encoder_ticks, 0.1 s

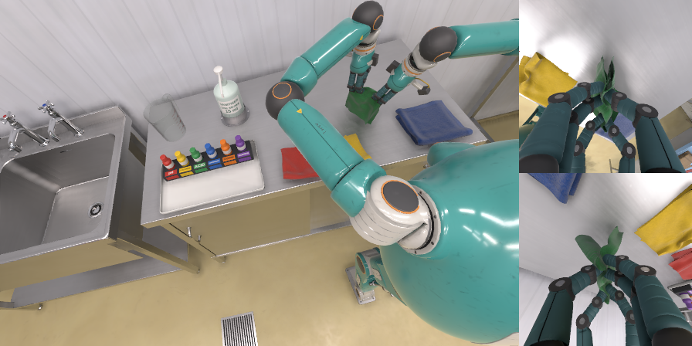R joints 89 36 -59 111 70 -91 -42, 443 31 1039, 36 21 -91, -66 75 -9, 0, tips 0 -10 146, 12 4 146, -12 3 147. L joints 95 46 -64 90 -85 93 16, 496 76 1051, 6 -10 -99, 66 -74 12, 0, tips 0 6 145, 12 -9 145, -12 -7 148. Torso joints 484. Base. Camera -119 417 1665, 53 6 -85, -18 -97 -18
3064,2455,1382,3308,2848,1015,1565,0,0,-10,146,12,4,146,-12,3,147,3127,2572,1320,3068,1080,3102,2230,0,0,6,145,12,-9,145,-12,-7,148,484,0,0,2048

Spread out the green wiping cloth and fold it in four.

3058,2484,1383,3331,2864,1031,1467,0,0,2,140,12,-5,142,-12,-7,142,3119,2593,1324,3127,1064,3077,2357,0,0,-20,129,12,7,137,-12,17,135,484,0,0,2048
